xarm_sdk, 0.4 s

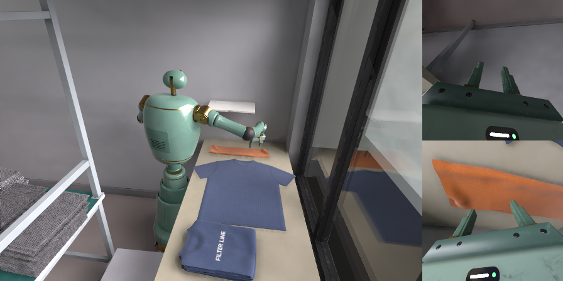R 447 -498 881, 23 21 -95, -71 71 -2, 75. L 318 159 813, 31 1 -95, -2 100 0, 39. Base. Camera -1313 -992 1877, 79 40 -47, 46 -89 1
right.set_servo_cartesian([446.6, -497.7, 881.2, -178.8, 18.1, -134.5])
right.set_gripper_position(583)
left.set_servo_cartesian([318.0, 159.3, 812.9, 180.0, 17.9, -178.6])
left.set_gripper_position(304)
base.move(0.0, 0.0, 0.0)

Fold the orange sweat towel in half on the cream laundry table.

right.set_servo_cartesian([403.8, -453.0, 882.2, -178.9, 24.0, -147.7])
right.set_gripper_position(460)
left.set_servo_cartesian([318.1, 159.3, 812.8, 180.0, 17.9, -178.6])
base.move(0.2, 0.1, 0.0)
